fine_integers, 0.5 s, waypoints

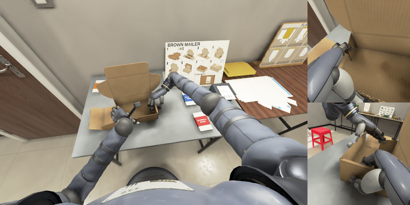R 494 -61 35, -56 14 -82, -15 95 26, 11, tips 23 37 123, 21 63 125, 4 62 124, -13 59 121, -27 64 109. L 466 101 41, 34 -27 -90, -68 -73 -4, 96, tips 15 36 106, 21 -129 108, 4 -130 108, -12 -131 104, -31 -125 83. Base. Head -6 54. Camera 117 -8 629, 59 -6 -81, -11 -99 0
49387,-6059,3533,3026,-25387,-2831,1113,2345,3657,12322,2081,6294,12542,389,6245,12370,-1273,5850,12082,-2718,6355,10918,46615,10129,4145,27292,-10946,6444,9600,1544,3607,10639,2104,-12877,10755,357,-13034,10819,-1237,-13065,10416,-3069,-12504,8332,0,0,0,-1062,9413

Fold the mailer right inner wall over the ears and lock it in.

48478,-6369,2134,2643,-24424,-2461,4359,1589,1743,12460,2081,7594,12542,389,7645,12470,-1276,7640,12112,-2724,7778,10923,46979,10143,4107,27275,-10912,6537,9600,1537,3597,10642,207,-13889,9447,1878,-10813,11443,-1269,-13132,10390,-3044,-12519,8328,-5,0,-7,-1035,9405
